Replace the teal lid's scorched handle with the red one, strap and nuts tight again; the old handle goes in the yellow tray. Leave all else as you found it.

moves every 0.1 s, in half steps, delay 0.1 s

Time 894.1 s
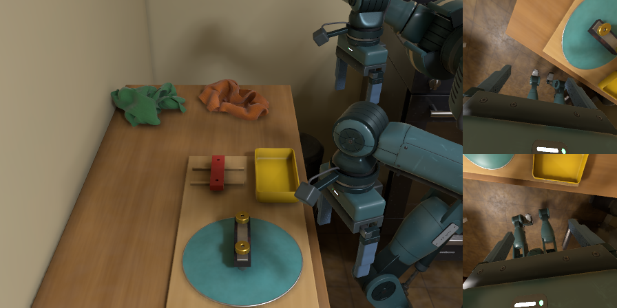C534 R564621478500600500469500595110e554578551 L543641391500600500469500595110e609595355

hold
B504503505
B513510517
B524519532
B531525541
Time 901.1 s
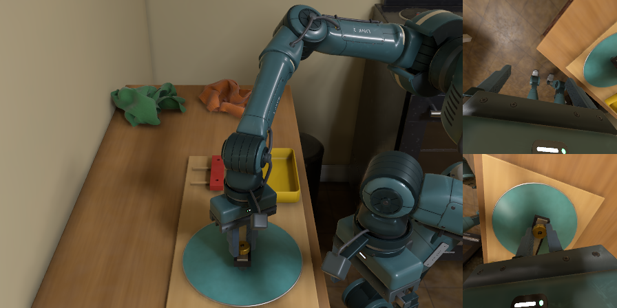C534 R505666416500600500414500449025e533586480 L545641361500600500456500590110e615595334

R503504499500452500500
R503502499501454498500
R503500499502460501500
R503500499500476500500
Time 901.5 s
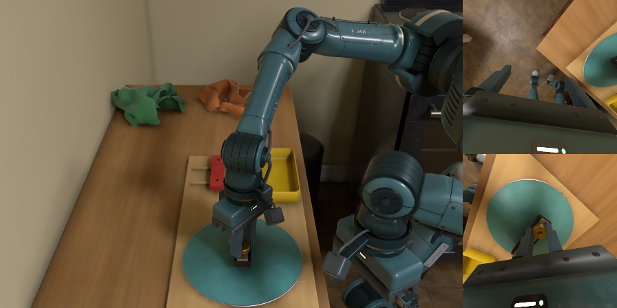C534 R505666416500600500435500424025e533588481 L545641361500600500456500590110e615595334

R503500499500490500500
hold
hold
R500500500500456500500
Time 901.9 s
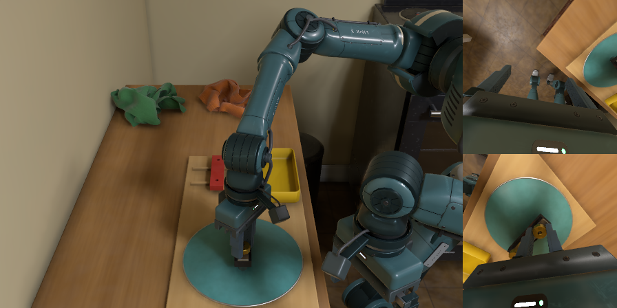C534 R505666416500600500441500419025e533588481 L545641361500600500456500590110e615595334

R500500500501410498500
R500500500503386499500
R502500501502384501500
R502500501502384501500
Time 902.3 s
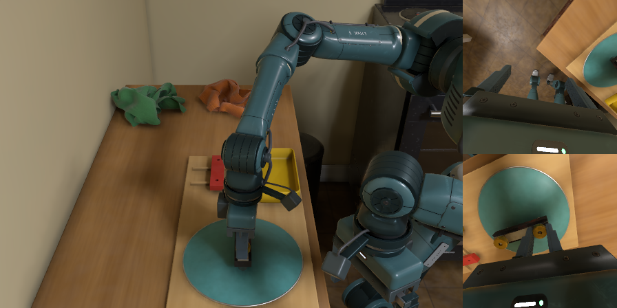C534 R505666416500600500498500400025e532590482 L545641361500600500456500590110e615595334

R502500501503384499500e499506502
R500500500503386499500
R500500500503384499500
R500500500502384501500
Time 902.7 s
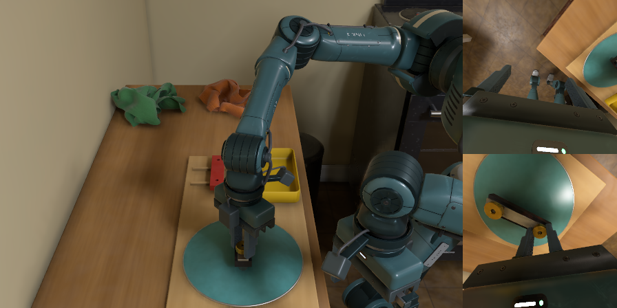C534 R505666416500600500572500431025e531592483 L545641361500600500456500590110e615595334

R502500501502384501500
R500500500502386501500
R500500500502384501500
R500500500502384501500
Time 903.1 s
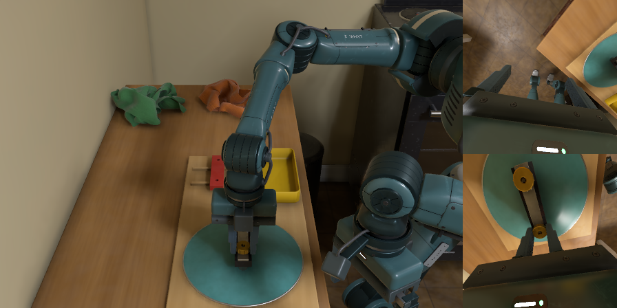C534 R505666416500600500600500506025e531595484 L545641361500600500456500590110e615595334

R500500500502384501500
R500500500502384501500e500502500
R500502500502386501500
R500502500502386501500
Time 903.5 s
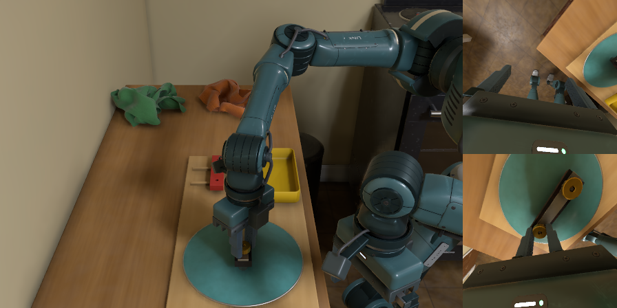C534 R505666416500600500564500577025e530597485 L546641361500600500456500590110e615595334

R500502500502384501500
R500500500502384501500
R500500500503382499500
R500502500503384499500
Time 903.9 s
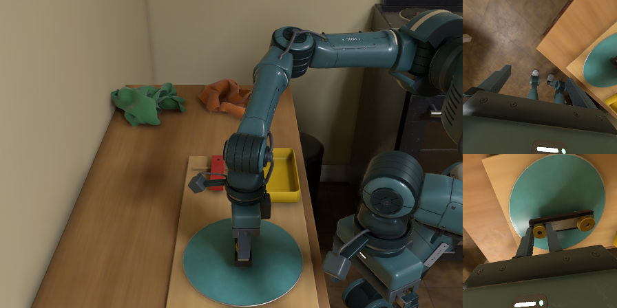C534 R505666416499600500487500599025e530598485 L545641361500600500456500590110e615595334

R500502500503392499500
R500502500500430500500
hold
hold
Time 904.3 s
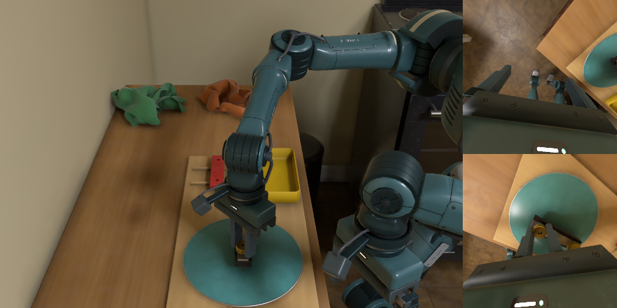C534 R505666416500600500432500573025e530600486 L546641361500600500456500590110e615595334

hold
R501502498500502500510
R501502498500512500508
R501502498500550500500e501490494
R498498499500592500500
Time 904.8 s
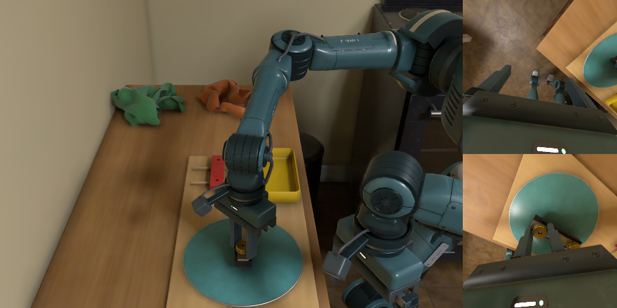C534 R505666416500600500434500575033e530600486 L545641361500600500456500590110e615595334

R497498501500616500500
R499500502500622500500
R500500500499622502500
R501498498497622501500
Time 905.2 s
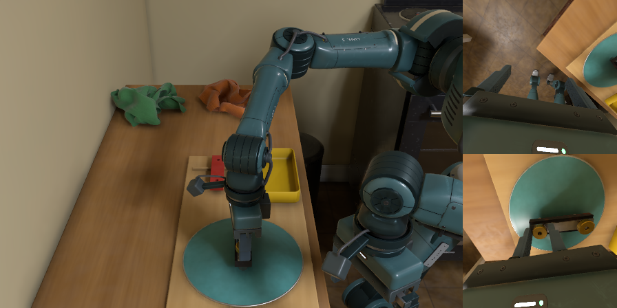C534 R505666416500600501502499600033e530598485 L545641361500600500456500590110e615595334

R500500500497624501500e501488498
R499500502498624499500
R500500500500624500500
R500500500500622500500
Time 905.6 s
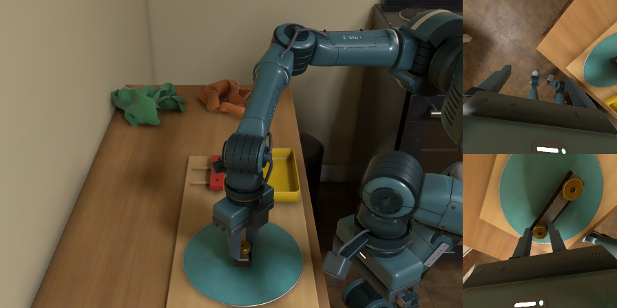C534 R505666416500600500578500563033e530596485 L545641361500600500456500590110e615595334

R500500500498624499500
R500500500497624501500e502486497
R500500500499622502500
R500500500500622500500
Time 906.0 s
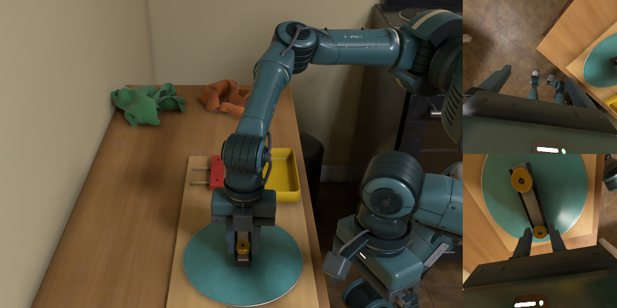C534 R505666416500600500598500481033e531594484 L545641361500600500456500590110e615595334

R500500500498622499500
R500500500498624499500
R500500500500624500500e506482494
R500500500500622500500
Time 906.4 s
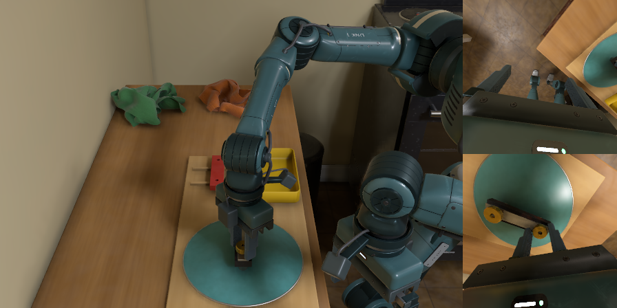C534 R505666416500600500548500412033e531592483 L545641361500600500456500590110e615595334

R500498500499624502500
R500500500499624502500
R500500500498624499500
R499500502498622499500
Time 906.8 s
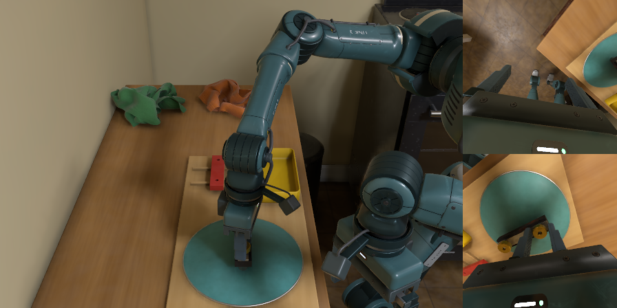C534 R505666416500600500464500407033e532589482 L545641361500600500456500590110e615595334

R499500502498622499500
R500500500500616500487e510480487
R500500500500574500500
R500498500500530500500
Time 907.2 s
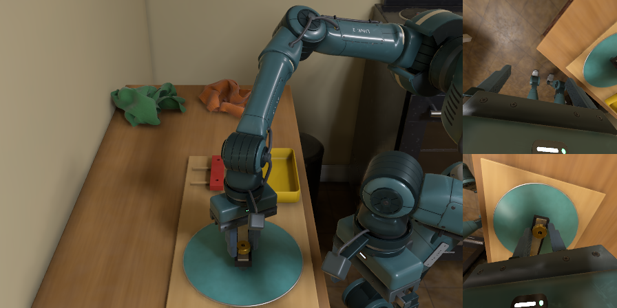C534 R505666416500600500406500467032e533586480 L545641361500600500456500590110e615595334

hold
R498498499500492500500
R500498500500450500494
R500498500500404500500
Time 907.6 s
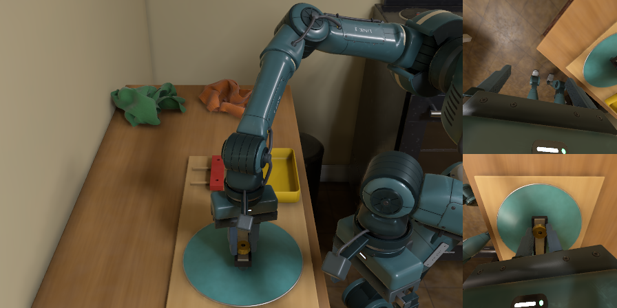C534 R505666416500600500402500478025e534585480 L545641361500600500456500590110e615595334

R500498500502380501500
R500498500502378501500
R501498498502376501500
R501500498501374498500
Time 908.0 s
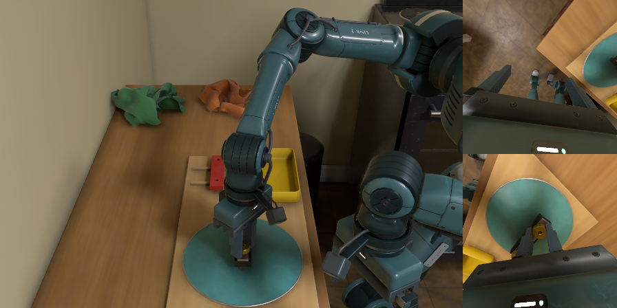C534 R505666416500600500444500417025e532588482 L545641361500600500456500590110e615595334

R502500501503376499500
R502500501502376501500
R502500501502374501500e497508505
R502500501503374499500
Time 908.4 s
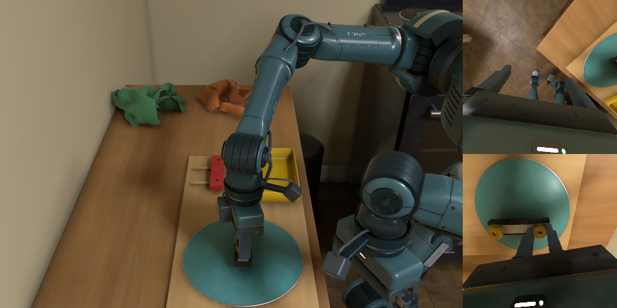C534 R505666416500600500529500404025e531592483 L545641361500600500456500590110e615595334

R502500501503376499500
R502500501503376499500
R502500501502374501500
R502500501502374501500
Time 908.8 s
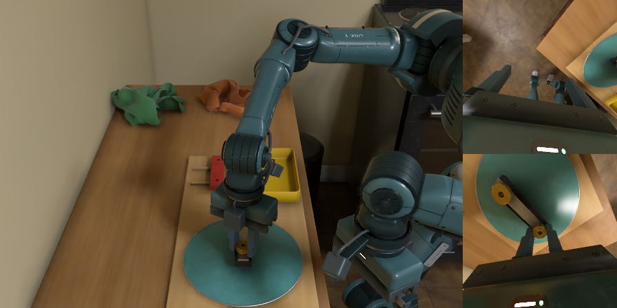C534 R505666416500600500592500462025e531594484 L545641361500600500456500590110e615595334

R500500500502378501500
R499500502502376501500e498506499
R499500502502374501500
R499500502502374501500
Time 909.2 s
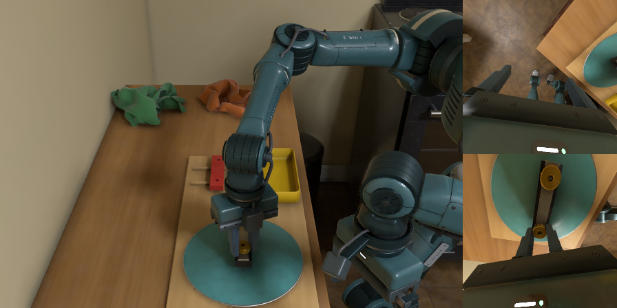C534 R505666416500600500588500547025e530596485 L546641361500600500456500590110e615595334

R500500500502374501500
R500500500502376501500
R498500499502376501500
R498500499503376499500
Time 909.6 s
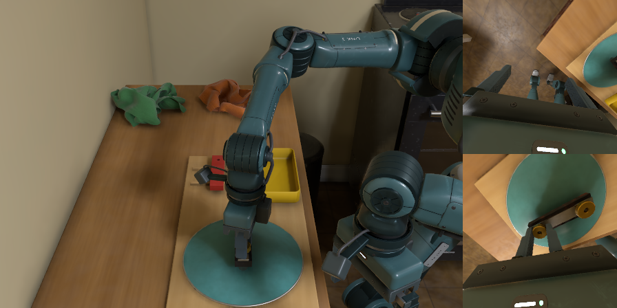C534 R505666416500600500518500598025e530598485 L545641361500600500456500590110e615595334

R498500499503376499500e501504498
R498500499502384501500
R498500499502424501500
R498500499502470501500
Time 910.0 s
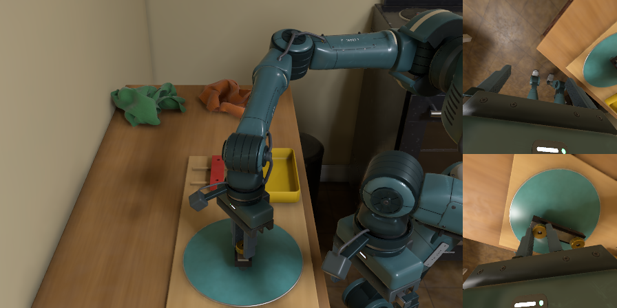C534 R505666416500600500437500578025e530599486 L545641361500600500456500590110e615595334

hold
hold
R499500497499502502510
R499500497499512502508
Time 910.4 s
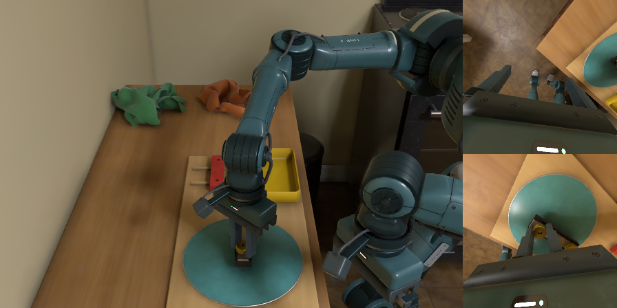C534 R505666416500600500427500568025e530600486 L546641361500600500456500590110e615595334

R500500500500552500500
R500500500500592500500
R500500500500616500500e502490497
R500500500500622500500
